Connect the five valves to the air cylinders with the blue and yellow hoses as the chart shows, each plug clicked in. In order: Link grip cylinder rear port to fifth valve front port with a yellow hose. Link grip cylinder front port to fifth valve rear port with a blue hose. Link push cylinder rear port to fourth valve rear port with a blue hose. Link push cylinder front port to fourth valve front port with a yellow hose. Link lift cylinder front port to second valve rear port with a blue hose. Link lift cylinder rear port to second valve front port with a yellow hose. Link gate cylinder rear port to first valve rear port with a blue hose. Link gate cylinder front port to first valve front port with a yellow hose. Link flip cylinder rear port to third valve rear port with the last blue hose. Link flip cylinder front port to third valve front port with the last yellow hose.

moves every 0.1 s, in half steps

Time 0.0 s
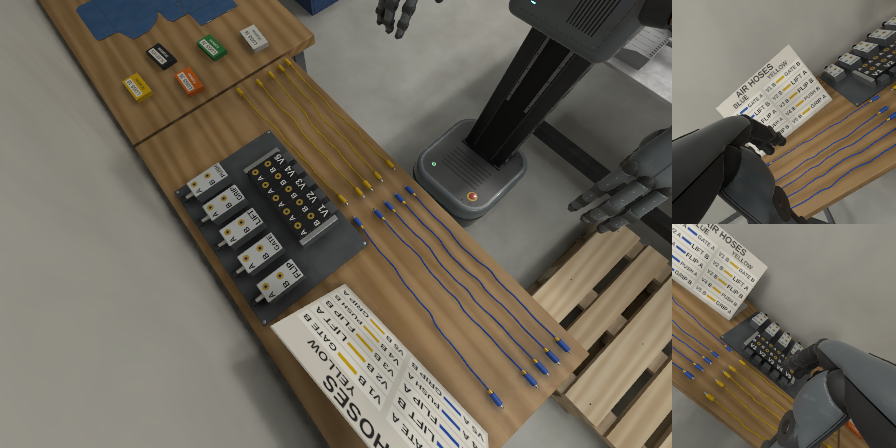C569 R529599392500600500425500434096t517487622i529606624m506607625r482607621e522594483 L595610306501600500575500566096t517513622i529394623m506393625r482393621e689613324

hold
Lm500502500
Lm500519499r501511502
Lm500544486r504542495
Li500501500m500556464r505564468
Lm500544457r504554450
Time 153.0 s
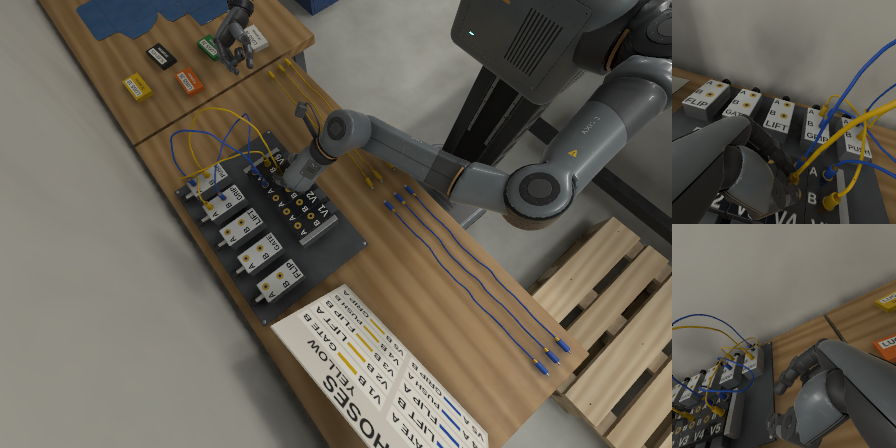C569 R428648414540547421408523467010t517528623i525565624m506544575r487540567e512618502 L455664346445571543540478589000t517466623i524443625m506455563r486457556e570616305

L485514512
L493514506
L499514502
L500512500
L500510500
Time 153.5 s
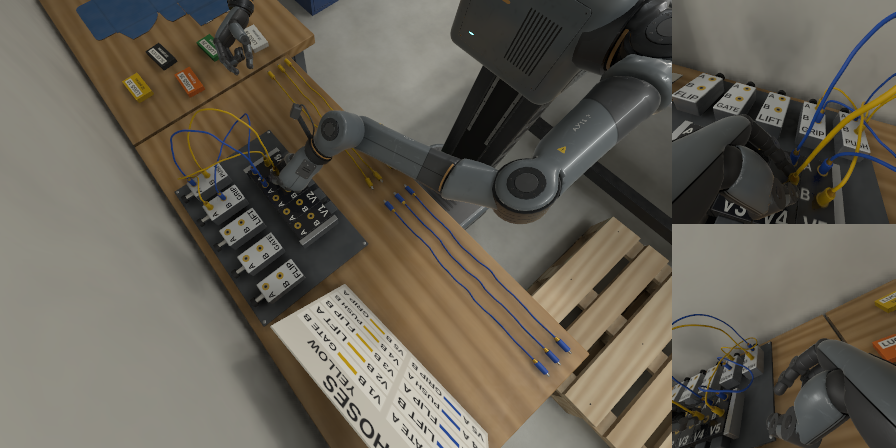C569 R428648414540547421408523467010t517528623i525565624m506544575r487540567e512618502 L452667347445572543540477589000t517466623i524443625m506455563r486457556e568618308

L500508500
L502508500500500498500
L502510500t502488497
L500512500t503486496i499512496
Lt503484495i499513495e498498500
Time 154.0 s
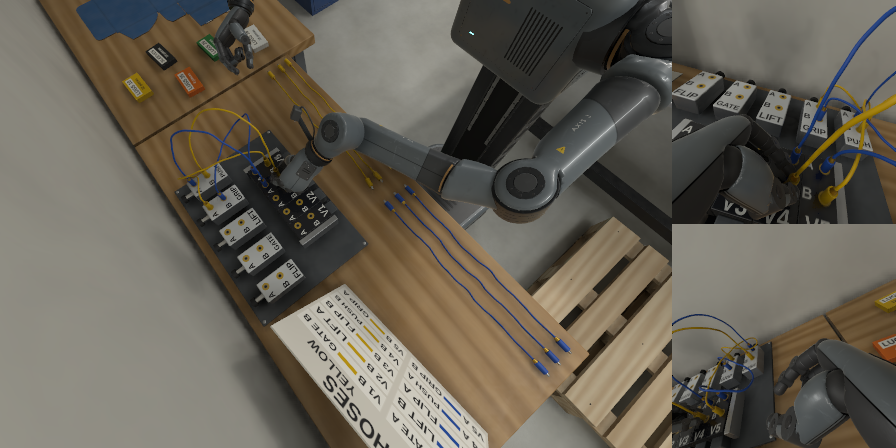C569 R428647414540547421408522467010t517528623i525565624m506544575r487540567e512618502 L453669347445572543540478589000t517466624i524443625m506455563r486457556e568619308

L500510500t503482494i499516494
Lt503480492i499518492
Lt503479492i498519491
hold
L500512500
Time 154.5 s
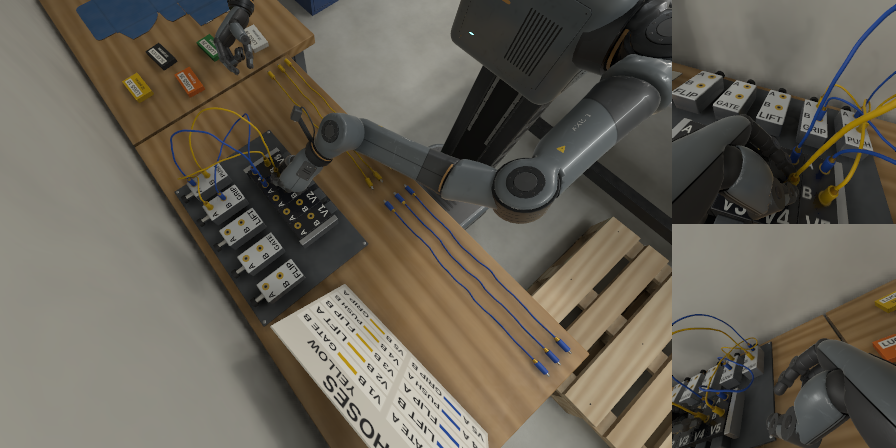C569 R428647414540547421408522467010t517528623i525565624m506544575r487540567e512618502 L453669347445572543540478589000t516465623i524444624m506455563r486457556e568618308

L500514498
L500516498
L500518498
L500520498
L500524498
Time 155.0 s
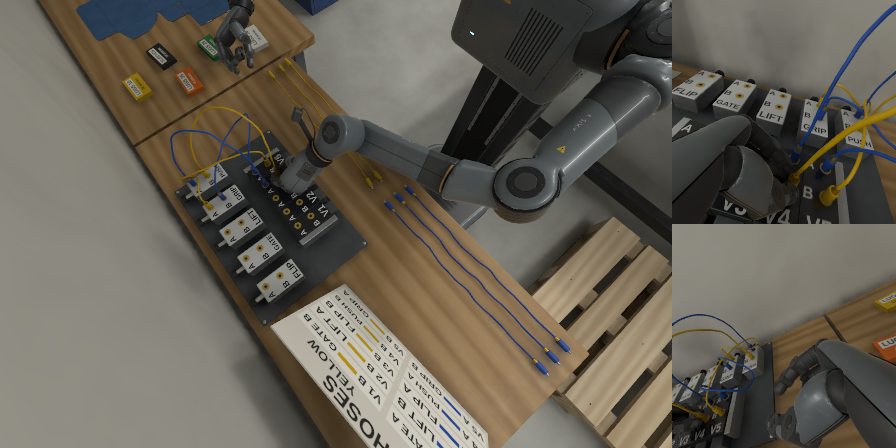C569 R428647414540547421408522467010t517528623i525565624m506544575r487540567e512618502 L453670347445572543540478589000t517466623i524445624m506455563r486457556e568619308

L500524498
L500526500
L498526500
L498526500t503479492i499518491
L500520500
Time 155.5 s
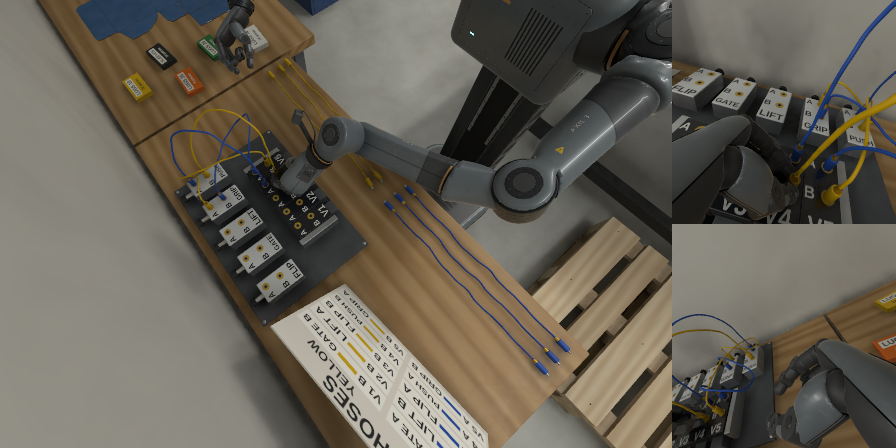C569 R428647414540547421408522467010t517528623i525565624m506544575r487540567e512618502 L452671347445571543540478589000t516466623i524445624m506455563r486457556e568620309

hold
hold
hold
hold
hold
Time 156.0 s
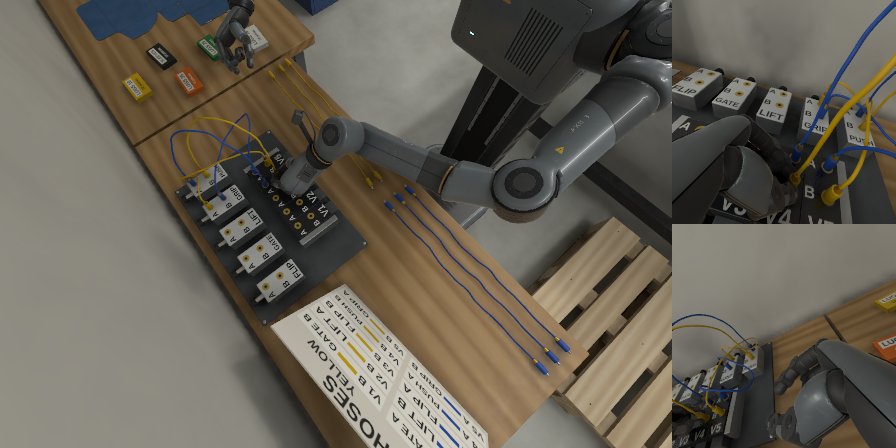C569 R428647414540547421408522467010t517528623i525565624m506544575r487540567e512618502 L452671347445571543540478589000t516465623i524445624m506455563r486457556e568620309

hold
hold
hold
hold
hold
L500512500
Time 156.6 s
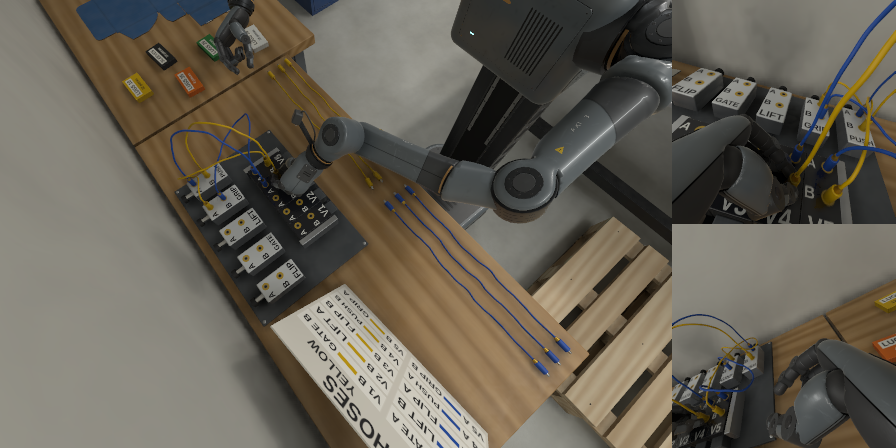C569 R428647414540547421408522467010t517528623i525565624m506544575r487540567e512618502 L452671347445571543540478589000t516465623i524445624m506455563r486457556e568620309

L500504500
L500498500
L502494500t504485495i499514494
Lt502495499i500505499
Lt501501500i500499500
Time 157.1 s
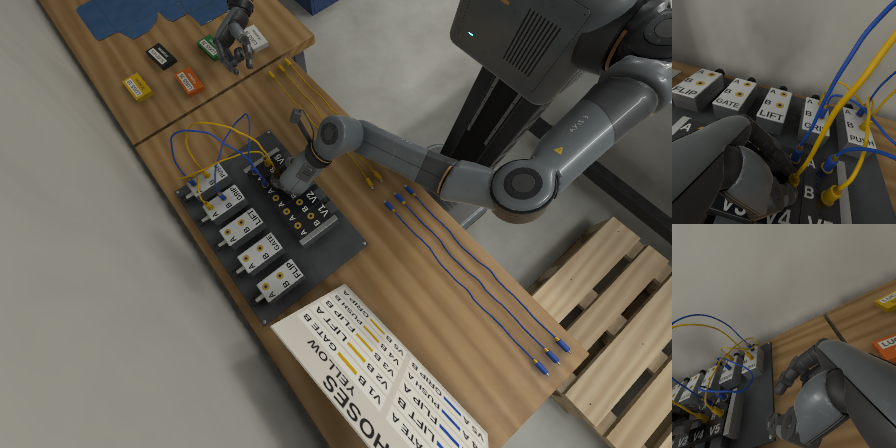C569 R428648414540547421408523467010t517528623i525565624m506544575r487540567e512618502 L452670347446572543539477589000t515466623i524444624m506455563r486457556e568619308

Lt500501500
Lt500502500i500499499
Lt500502500i500498500
L500498502t501505500i501495500m500500502r500501502
Li501493500m500501506r500501505
L500500500i500494500m500502507r500501505
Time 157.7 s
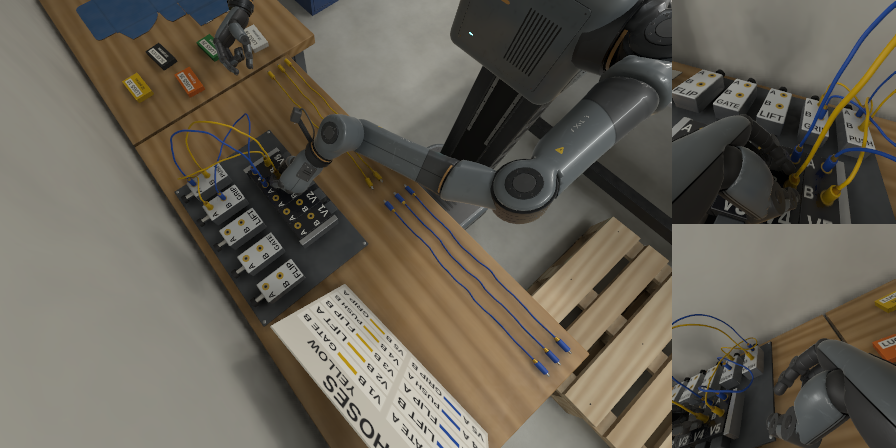C569 R428648414540547421408523467010t517528623i525565624m506544575r487540567e512618502 L453670347445572543539477589007t516471623i525439624m506456565r487458558e568619308

Lt501502500i500497501m500501507r500501505
R501500498 L501500498i500499501m500500506r500501505
R509500487505500503500e499482504 L509492494r500501505
R516498475510500506500 L517480487
R527494460515498511500 L528466479e523480469
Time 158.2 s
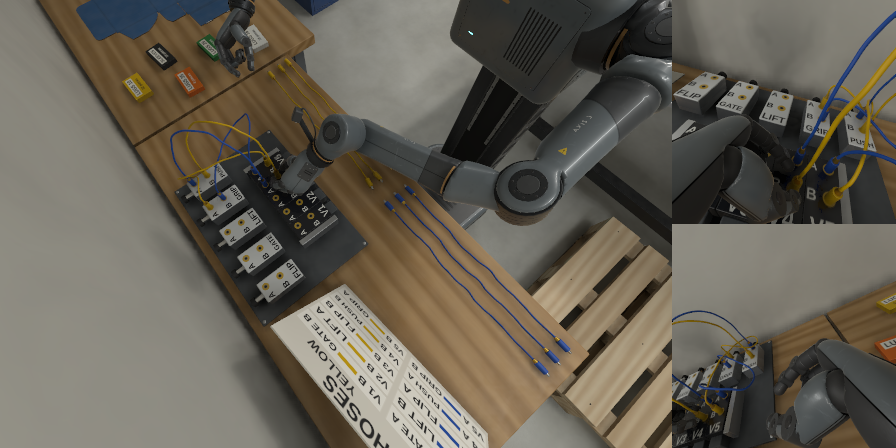C569 R429648412539550423408522468010t517528623i525565624m506544575r487540567e512615503 L454668346445572542539477589010t516473623i525435625m506457574r487460566e570618306

R536494446520498514500 L536456472m500500501e529472462
R544494431525498516500 L543442466498500500500i500499500e538464455
R550494421527498518500 L549438459498500499500e544460454
R551494423525496516500 L561450447494502493500
R546494430522496515500 L571470439489504488500
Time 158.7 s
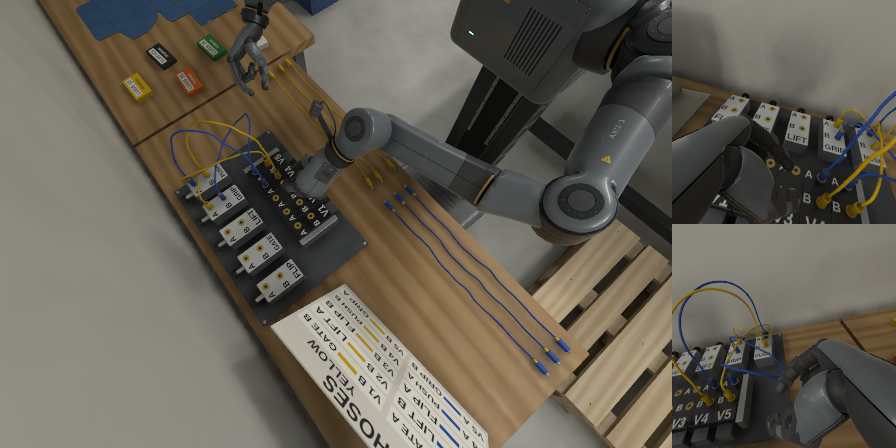C569 R441647395532571437406515470010t517528623i525565624m506544575r487540567e507594501 L467654336447574541539479590011t516473623i525435625m506457575r487460566e581609295

R541496440520498514500 L576488433484506485500e564462459
R534496448518500512500 L575498431483506482500e560460466
R531498453516500513500 L574504432483504482500e559466473
R529498453516498513500 L574508432483504482500e562466476
R529498453515498511500 L575512431483506482500
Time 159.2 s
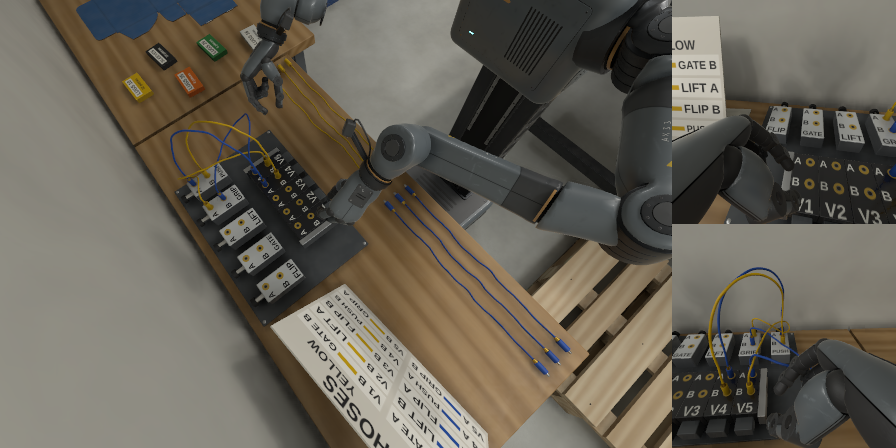C569 R450647381524584451405509470010t517528623i525565624m506544575r487540567e501598495 L487654318460586531540487591011t516473623i525434625m506457575r487460566e598600286

R528498456515500509500 L575512429481506482500
R528498456515500511500 L575514429481504482500
R530500457515498511500 L575514431481504480500e561472489
R532500457517498510500 L574512434482506480500e557472496
R534502456517498510500 L574510434483506482500e556474500
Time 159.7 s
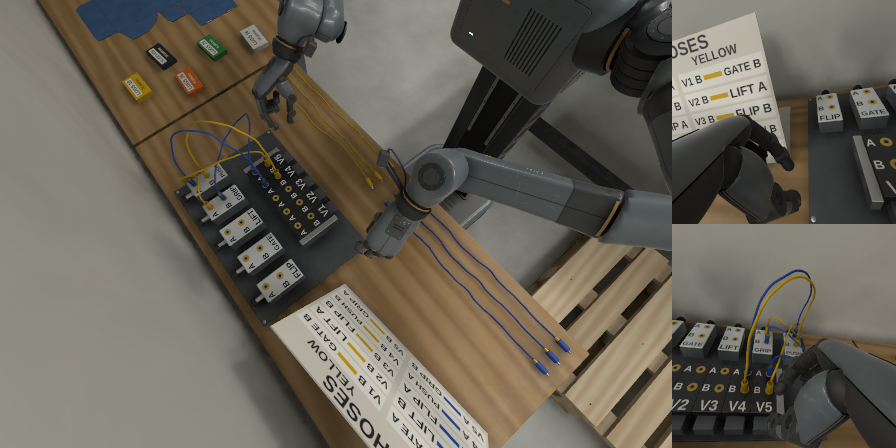C569 R458647370516592464405505470010t517528623i525565624m506544575r487540567e493609485 L508657299476596517543495590011t516473623i525434625m506457575r487460566e615593283

R536502454517498510500 L576514433481504482500e556478502
R538504455517498510500 L576512433481504482500e555480505
R542508454518498512500 L576510435481504482500e555482507
R544510456520498514500 L579512437481506480500e556482509
R550514454522498513500 L579514437481506480500e554484511
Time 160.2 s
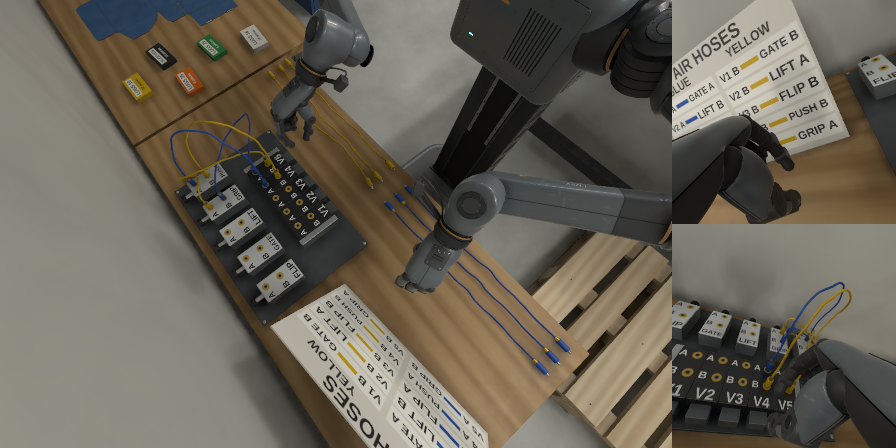C569 R468649359506598480405499469010t517528623i525565624m506544575r487540567e485617467 L530661281493600500547503588011t516473623i525434625m506457575r487460566e631588284

R555518455522498513500 L579512439481504480500e549484512
R559520454522496515500 L580510441481504480500
R561522458524496514500 L582512442481504480500
R566524459524498514500 L585512443481504480500
R570524460525498516500 L585512443479504481500
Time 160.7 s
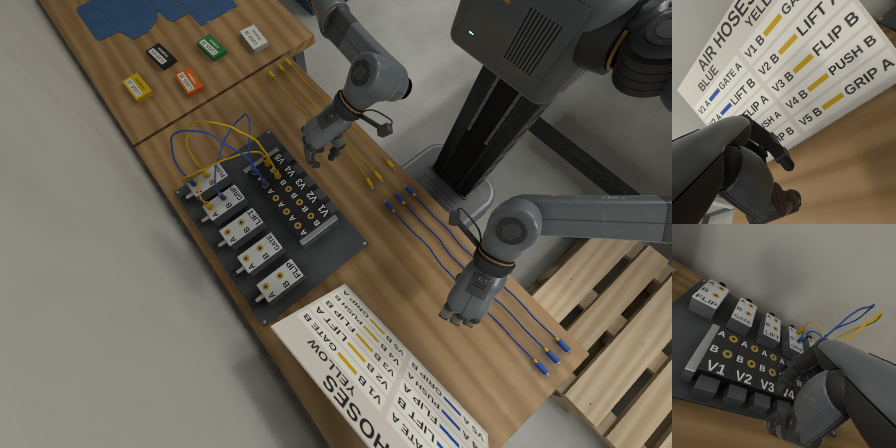C569 R483655348492600502406494466010t517528623i525565624m506544575r487540567e483623442 L552664264510598483552510585011t516473623i525434625m506457575r487460566e644584289

R573524461525496516500 L585512445479506481500
R577526460527496516500e517496395 L586510447481506480500
R580528459527496516500e509442382 L586510447481504480500
R581528461527496516500e512398375 L586510447481504480500
R577526464527498516500e532396374 L588512447481504480500
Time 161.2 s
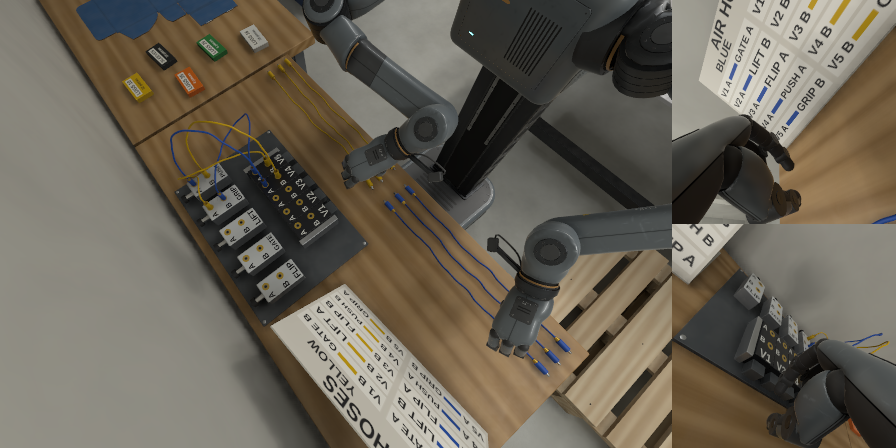C569 R503662338476594525409487461010t517528623i525565624m506544575r487540567e486613411 L576666250526590464558515580011t516473623i525434625m506457575r487460566e655580295

R576526466524498514500e556414379 L586512449481506480500
R571524470522498513500e565442399 L579510455482504484500
R562520474519498512500e570462416 L569508462484504485500
R549518481517498510500e561478439 L552506470489504488500
R535514485512498507500e547488459 L538504478491502490500
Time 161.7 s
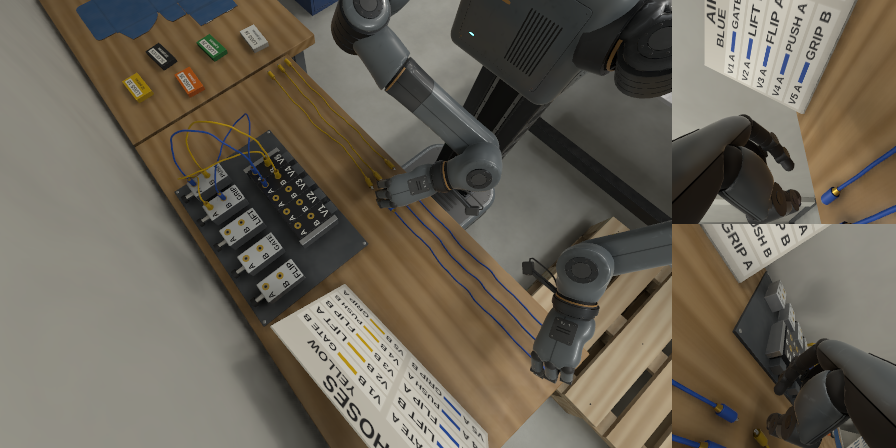C569 R520668332464583543411483457010t517528623i525565624m506544575r487540567e503599385 L596668238537579450564517575011t516473623i525434625m506457575r487460566e661578300

R520508491507498502500e529496476 L520502489495500495500
L507502496498500499500
L500500500
hold
hold
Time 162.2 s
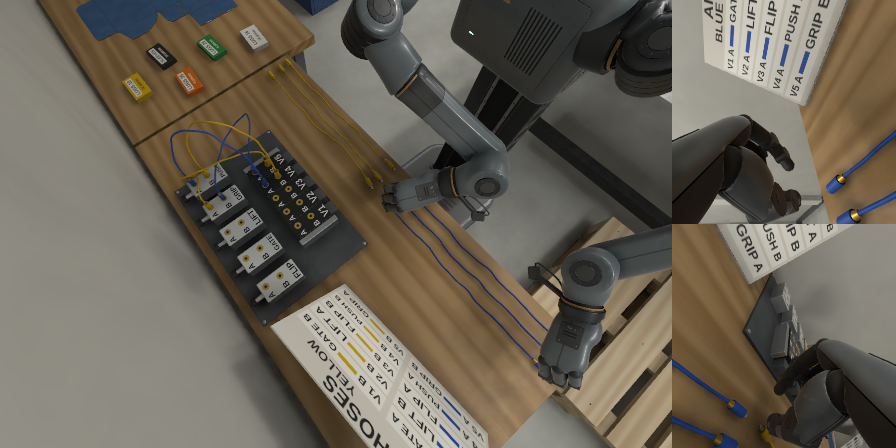C569 R522669331462581545412484456010t517528623i525565624m506544575r487540567e507598383 L598669236538577448565518574011t516473623i525434625m506457575r487460566e661578300

hold
R502512500505500503500 L499514502495500497500
R504526499510500508500e528504481 L498526507490500492500
R503534497513500509500e542496471 L498536507487498491500
R503532495511500510500e543496473 L497536505487498491500
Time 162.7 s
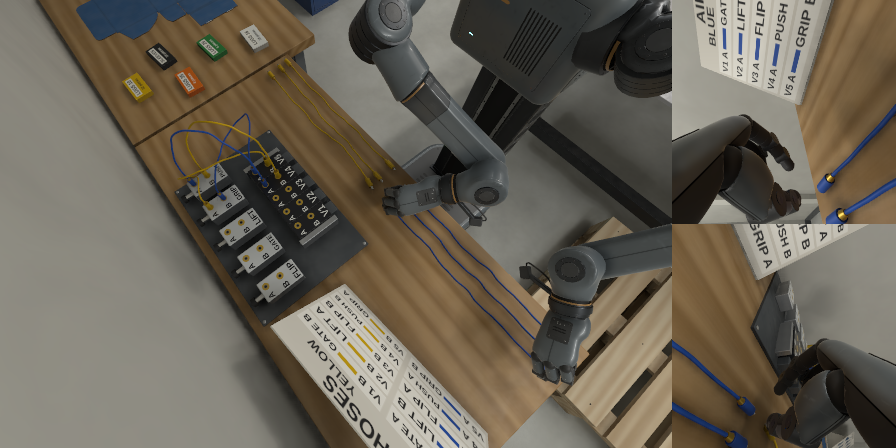C569 R522673331459576550412482455010t517528623i525565624m506544575r487540567e512598379 L598673237542572444565519573011t516473623i525434625m506457575r487460566e658582296

R503530497508498508500e532510481 L500534506490500492500
R502528500505498505500e518526491 L500530506495500495500
R500524502502500501500e503530503 L499524504
R499522502e502530501 L498522500
R500520500e498526507 L500518500
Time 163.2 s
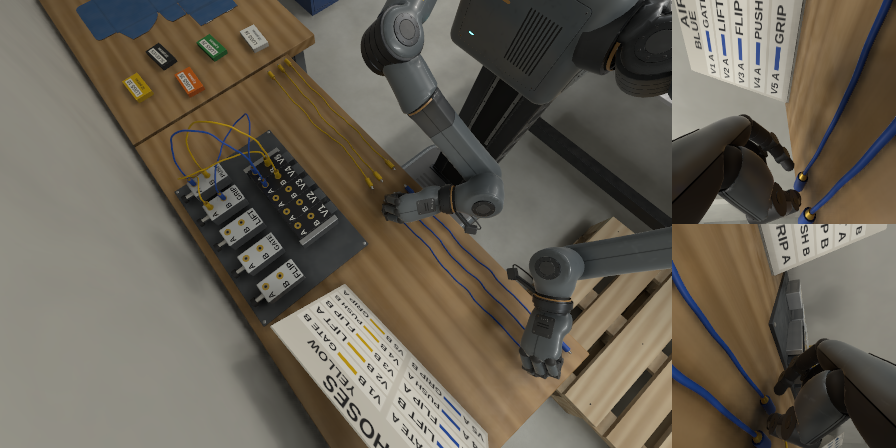C569 R523680330456572554413481454010t517528623i525565624m506544575r487540567e516604377 L598681237545567441566520573011t516473623i525434625m506457575r487460566e654588293

R500516500e499524504 L500516500
hold
Ri500500501
Rt501499501 L500502500
Lt501500501
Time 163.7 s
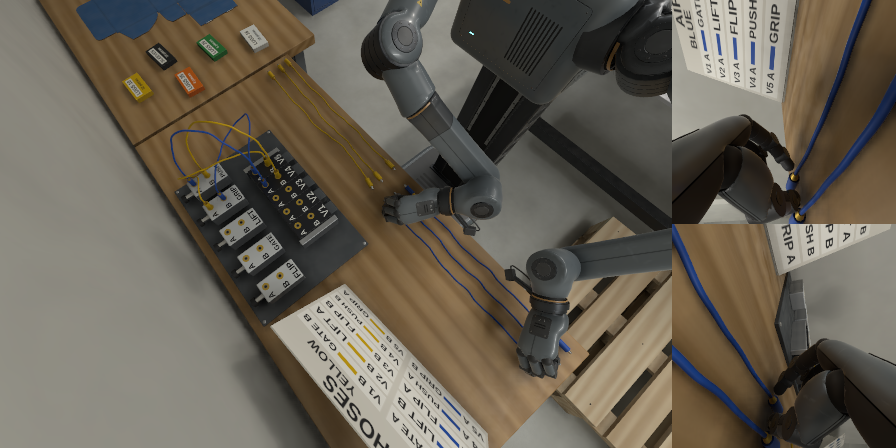C569 R523682330456572553413481454009t516529623i525565625m506544575r487540567e516607378 L598683237545567441566520573010t516472623i525434625m506457575r487460566e653589292

Rt501500501i500497500 Lt502498501i500503500
Rt501504500i500493499 Lt501496500i499505500
Rt501505500 Lt501494500i499505500
R498504500i500494500 Lt501494500i499506500
Rt501505500i500496500 Lt501495500i499506500
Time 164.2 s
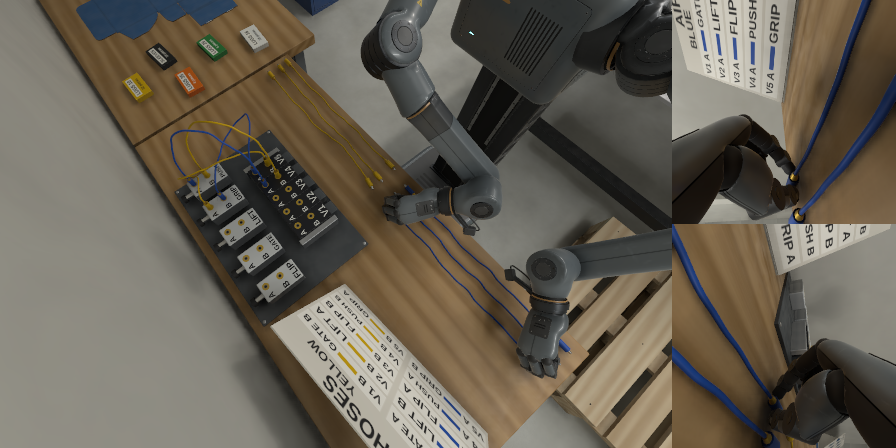C569 R523682330456572553413481454002t517533624i525559625m506544575r487540567e516607378 L598683237545567441566520573002t516467624i525440625m506457575r487460566e653589292

Rt500504500i499496500 Lt501495500i500506500
Rt501502499i500498499 Lt500499500i499506500
Rt501505498i500494497m500500499r500500498 Lt501496499i500506498m500500499
Rt501508497i499490496m500500497r500500497 Lt501492497i499510496m500500497r500500498
Rt501509497i499489496 L502502500500500498500t502488496i499512494r500500497
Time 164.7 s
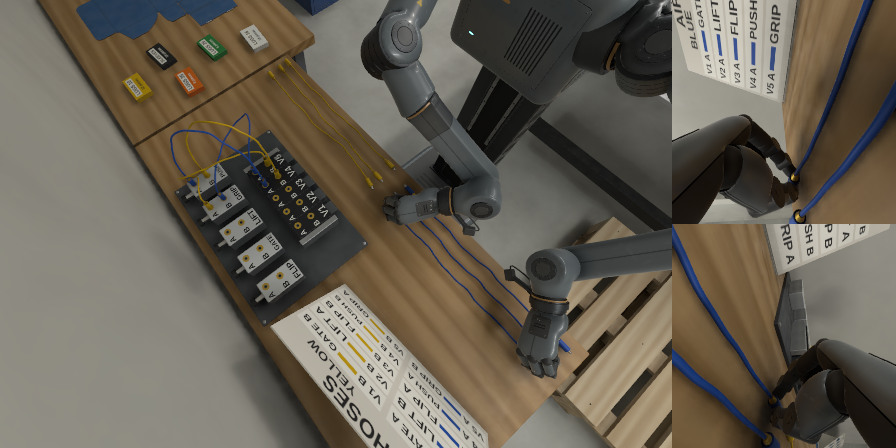C569 R522682330455572553414480454000t516535623i524558625m506544573r487540565e516607378 L598683237545567441566521573000t516465624i524442626m506456573r487460565e653589292

R500500502m500500497r500500497 L502498500m500500497
R500482502m500500497r500500497 L502480500t502488497i499512496m500500497r500500497
R499460502m500500497e491464498 L498458500t502492498i499509497m500500497r500500497
R494438508500498500500t502505499i500494498m500500497r500500497e482440502 L492436508t502495499i499506498m500500497
R485430516500496500500t502502500i500497499m500500497r500500497e477426506 L480428518499504502500t503495499m500500497r500500497
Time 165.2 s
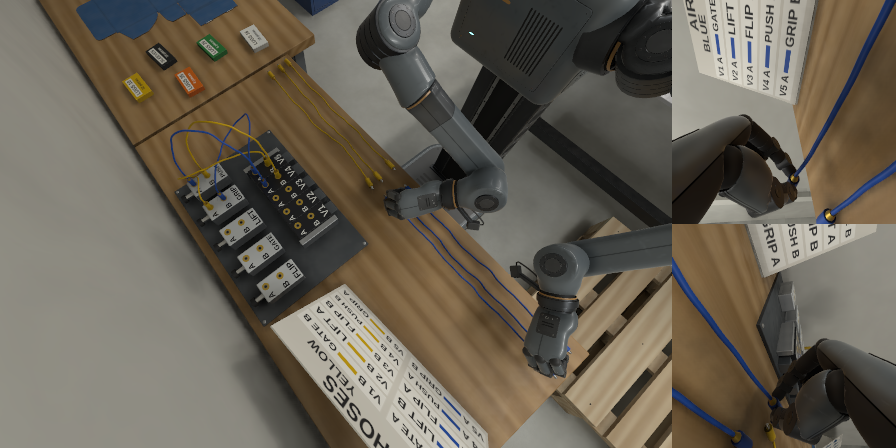C569 R522673331455572553414481453000t516535623i524557624m506544568r487540561e514600378 L597673238545567441566520572000t515465624i524443625m506456569r487460561e656584294

R470442535498490500500t502503500i500496499m500500497r500501498e471408518 L458442539499510502500r500499498
R454462553497486503500t502505499i500495499e475392523 L434462558499514502500
R442478564497484503500t501505499i500496499r500502500e471400534 L420476568499516502500
R441486567499484502500t501505498i500495498e464428544 L417486571499518504500
R442490566498482500500t501507498i500494498r500501499e456448553 L419490570499518504500
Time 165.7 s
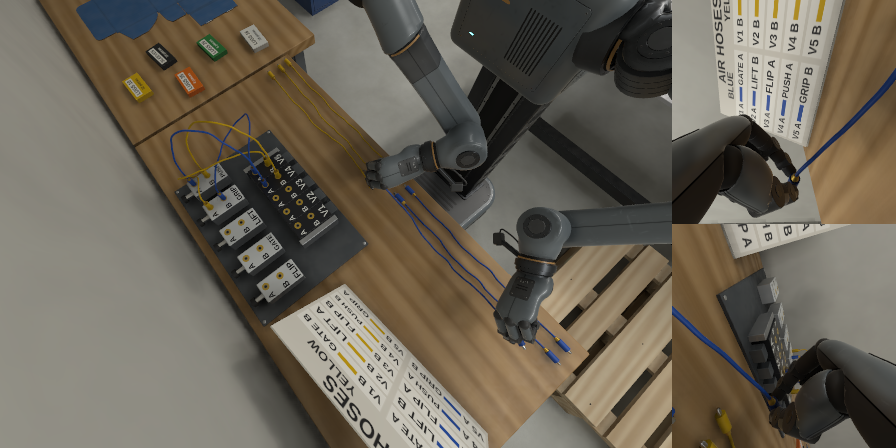C569 R508665346447573544422478442000t517534623i524557625m506544566r487542559e506576386 L578665254533568434575523562000t516465624i524443625m506456567r487459559e654584293

R442494566496482501500i499493497m500501499e458458554 L419492572499518504500
R442496566497484503500t501508498i499492497m500501498r500501498 L419494572499518504500
R441498567497484503500t501509497i499491496 L419496572499518504500e440530474
R440498565497482503500t502509497i499492497 L419498572499518504500e434532475
R441500567497482503500t502510497i499491497m500500499r500500499 L419498570499518504500
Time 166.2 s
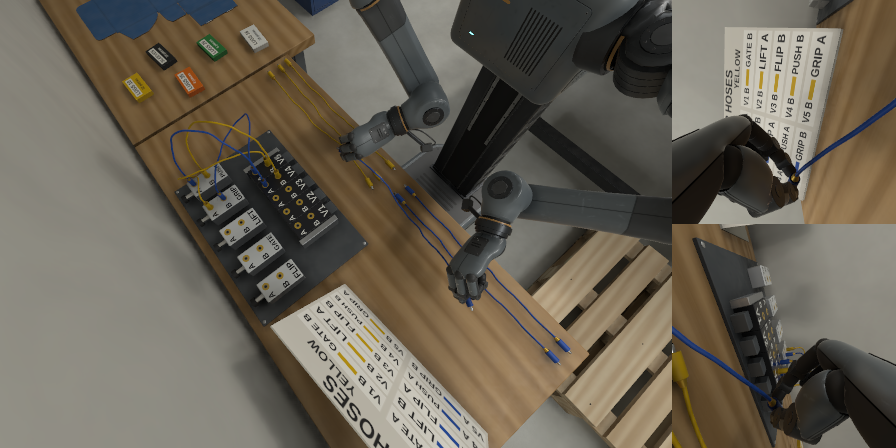C569 R492664363439573532433474431000t516535623i524556624m506545564r486543557e495565401 L556664273519568429583527548000t516465624i524443625m506456567r487459559e640592286

R441500567497484503500e465480573 L421500570499518502500
R441500567497484503500e450500597 L421498570499518504500
R441500567497482503500e439526633 L419498572499518504500
R439502567497482503500e436554679 L417500573499518504500
R437502568497482503500e460564702 L417500573499518504500
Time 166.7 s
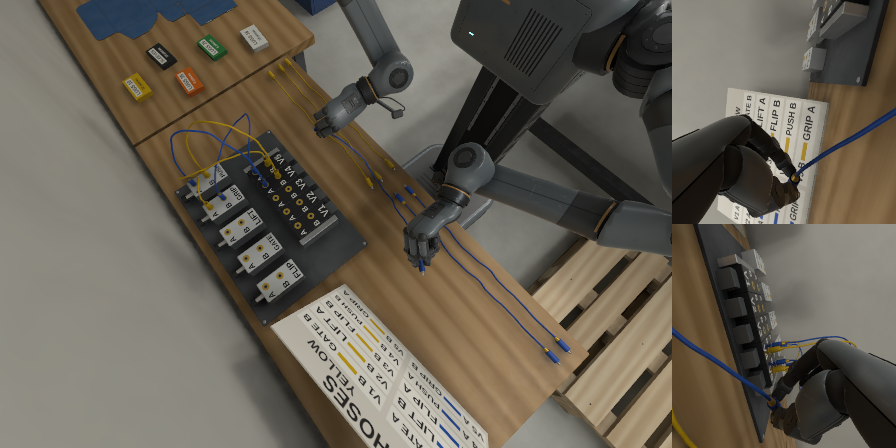C569 R477664380434573519445471422000t515535623i524556625m506545563r486543556e482569433 L533664291505567426589530534000t516465624i524443625m506456567r487459559e621603283

R433502569497482503500e498554696 L419500570499518504500
R432504565497482505500e526534675 L421504570499518504500
R431506561497482505500e545522654 L422508567499518504500
R426512552497482503500e553520627 L420512566499518504500t502492498r500500501
R420518541497484503500e546522592 L423520563499516504500i500507498
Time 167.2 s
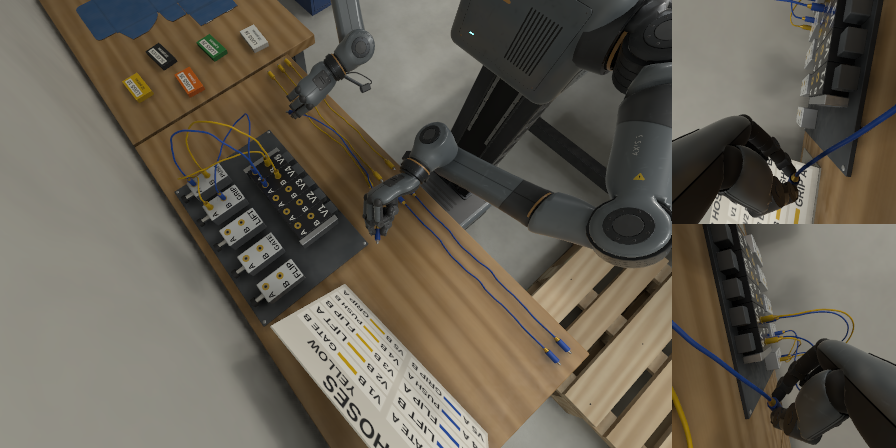C569 R458666395430571506459468415000t515535623i524556625m506545563r486543556e488578476 L511666309491566425592534519000t516465624i524443625m506456567r487459560e599611287

R418530510496488501500e514526531 L442536541501512504500t502490497i499509497m500499499r500499499
R424542478498494500500e482534484 L466550519t502490497i499510497m500499498r500499498
R445546460t504509497e470546464 L484554502t502489497i499511496
R462546464e473540466 L493548498t502491497i499510496m500500498r500499498
R478536479 L500536498t502494498i499507497
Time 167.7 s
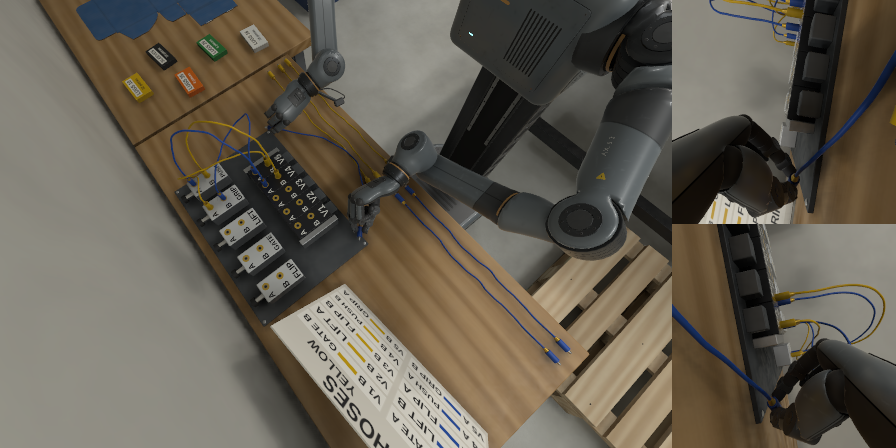C569 R443677390430571503463467413000t516535623i524556625m506545563r486543556e486587475 L504678313487566426592535515000t515464624i524443625m506455565r486457557e590619293

R489526490t502507498i499493497 L500524502t502496499i500504499m500499500r500501500
R497514497t501503499i500498499 L500512502t501498500i500501500m500500501r500501501
Rt499500500i500501500 Lt500499500i500499500
Rt500499500i500501500 L501500498t500501500i500499500
Rt500498500i500501500 Lt500502500i500499500
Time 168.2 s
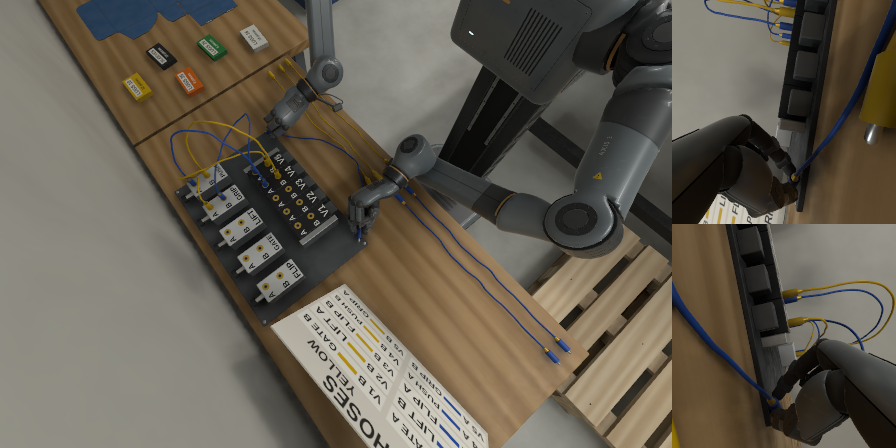C569 R442680389430571503463466413002t516533623i524558625m506545563r486543556e484590472 L504680313487566426592535515001t515466624i525441626m506456565r487458558e590620293

Rt500497500i500502500 Lt500503500i500498500
Rt500496500i500504500 Lt500505500i500495500m500500501r500500501
Ri500505500m500500501r500500501 Lt501505500i501494500m500501505r500501505
Rt501498500m500499505r500499505 Li500496500m500500506r500501505
Rm500500506 Lm500500506r500501506
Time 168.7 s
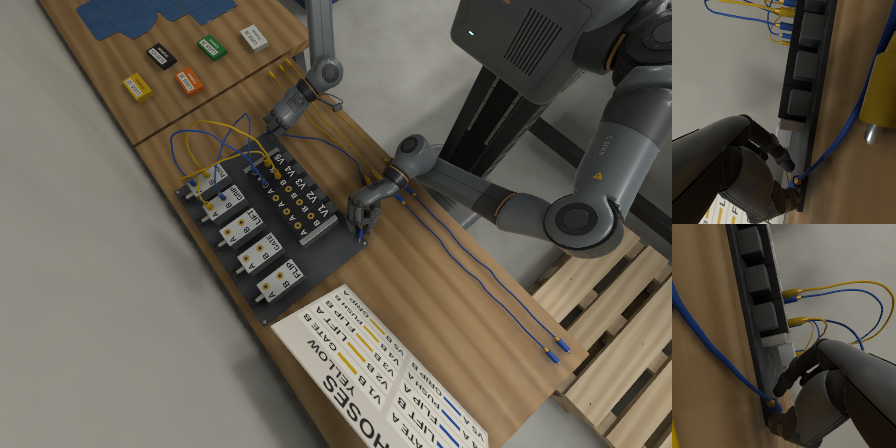C569 R442680389430571503463466414008t516529623i525563625m506544566r487542559e484590472 L504680313487566426592535515009t516471624i525435626m506456570r487459563e590620293

Ri500501500m500500506r500499505 Li500500499m500500505r500501504
R500500500m500500506r500499505
Rt500499501m500499505r500499505 Lr500500502
Rm500499504r500499504 Lm500500501
hold
Rm500500501
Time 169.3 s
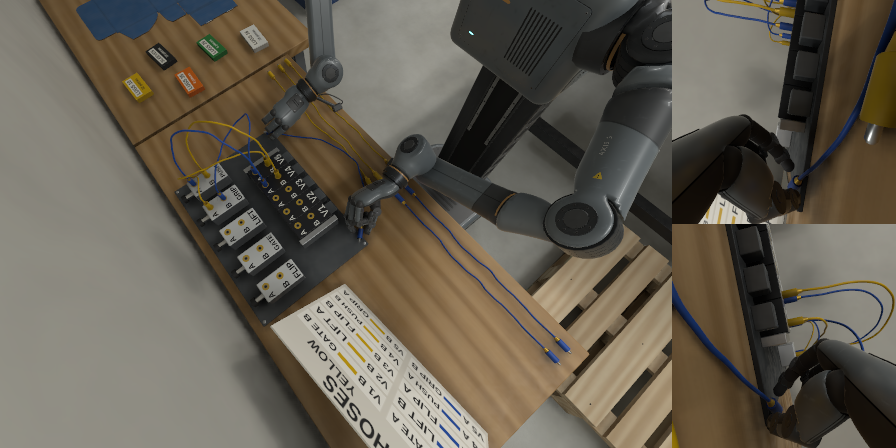C569 R442680389430571503463466414009t516528624i525564625m506544575r487540566e484590472 L504680313487566426592535515009t516472624i525436625m506456575r487460567e590620293

hold
hold
R500504502501498504500 L502504500496506499500
R500506502501496510500 L503508497494510500500
R500506502501498510500 L503508497496510501500
R500504502502498508500 L503506497498508500500
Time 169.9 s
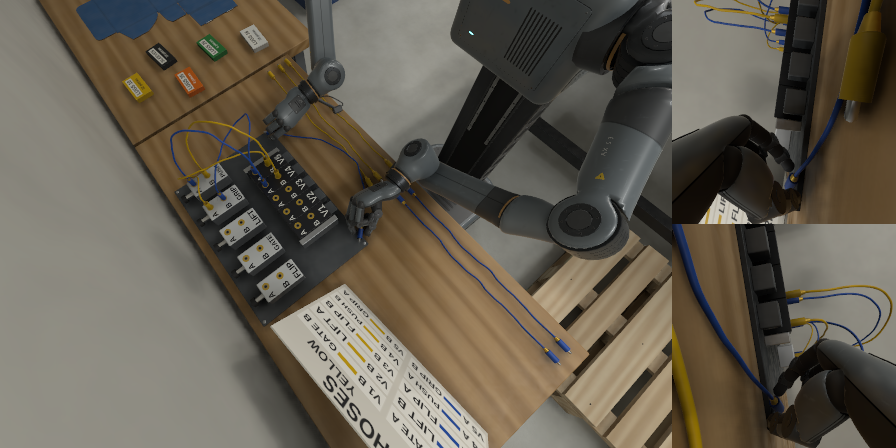C569 R442681389426567502466465413009t516528624i525564625m506544575r487540567e484591472 L504681313482564425593536508009t516472624i525436625m506456575r487460567e591620293

L501502498498504500500
hold
R500500500
Rt501504500i500498500 Lt501496500i500502500
Rt500506500i499496500 Lt501494500i500504500
Rt500506500
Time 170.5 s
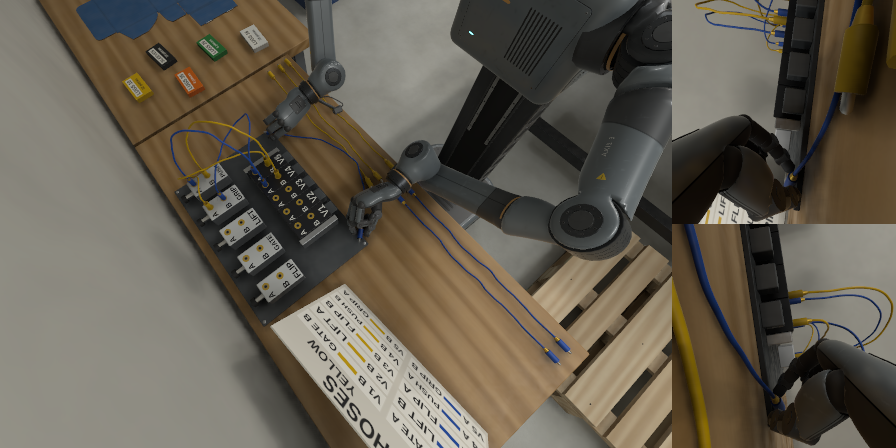C569 R442681390425566502467465412004t517532624i525562625m506544575r487540567e484592471 L504682313482563425593536507004t517468624i525438625m506456575r487460567e592619292

Rt500506500i500495500 Lt500494500i500504500
Rt500506500i499495500 Lt500495500i500504500
Rt500502499i500499499 Lt500499499i500502500
Rt501508497i499491497m500500499r500500499 Lt501493497i500507497m500500499r500500499
Rt502515494i499484493m500500497r500500497 Lt502485494i499514494m500500497r500500497
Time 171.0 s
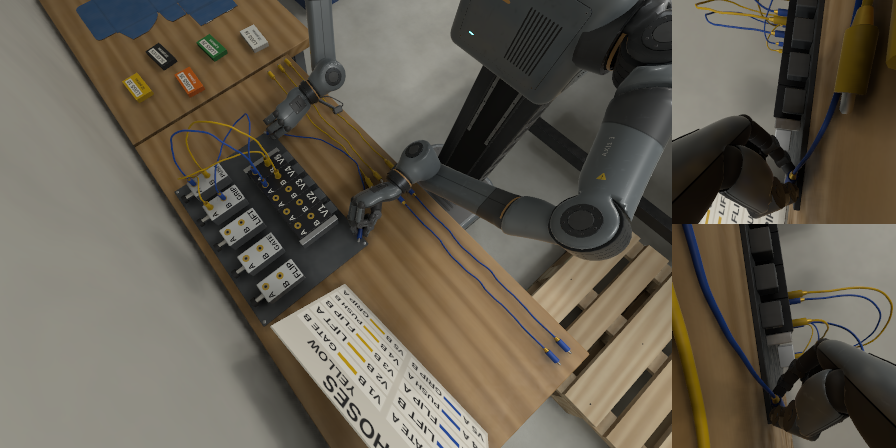C569 R442681390425566502467465412000t516536623i525560625m506544574r487540566e484592471 L504682313482563425593536507000t517465623i525441624m506456574r487460566e592619292

R500498500t502511496i499488495 L500498500t503479492i499519491
R505482503t502508498i499490497m500500497r500500497 L500484500m500500497r500500497
R510464508500502500500t503508498m500500497r500500497 L500468500m500500497r500500497
R521454517495506495500m500500497 L504458501507496504500m500500497r500500497
R532456527487510489500m500500497r500500497 L508454500517492508500m500500497r500500497e515480488
